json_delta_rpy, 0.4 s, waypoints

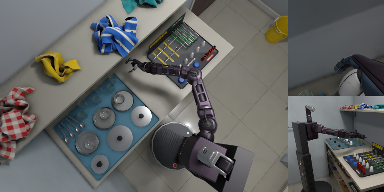R 664 -350 158, 63 59 -50, 68 -73 0, 62, tips 13 2 105, 20 77 105, 5 77 105, -8 34 55, -17 33 50. Base. Camera 372 18 1290, 9 -19 -98, -91 -42 0

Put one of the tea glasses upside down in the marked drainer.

{"arm": {"position": {"x": 1.5, "y": -1.9, "z": -1.1}, "rotation": {"roll": 0.0, "pitch": 0.1, "yaw": 0.0}, "grip": 0.77, "thumb": {"thumb_x": 0.1, "thumb_y": -0.2, "thumb_z": 0.0}, "middle": {"middle_x": 0.0, "middle_y": 0.2, "middle_z": 0.0}, "ring": {"ring_x": -0.1, "ring_y": 0.0, "ring_z": -0.1}, "little": {"little_x": -0.5, "little_y": 0.0, "little_z": 0.0}}, "base": {"forward": 2.3, "left": -38.5, "turn_left": 7.8}}
